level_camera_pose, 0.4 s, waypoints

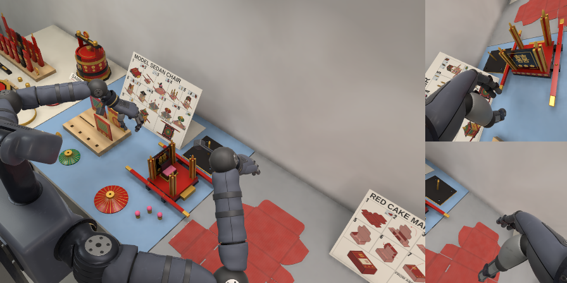R 128 981 758, 0 100 0, 64 0 77, 96, tips 15 -12 123, 21 106 124, 4 106 125, -13 107 122, -28 104 102. L -271 1164 1149, 1 100 -1, -100 1 -6, 29, tips 15 -25 124, 24 -69 125, 7 -69 125, -10 -40 66, -21 -39 59. Camera 1353, 4 73 68, 100 -6 0
R532745440500600500564500577096t500500500i500500500m500500500r500500500l500500500 L432791537501600499400501494029t500500500i500500500m500500500r500500500l500500500

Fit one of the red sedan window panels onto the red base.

L409793554500600500415500447029i499501500l499500500
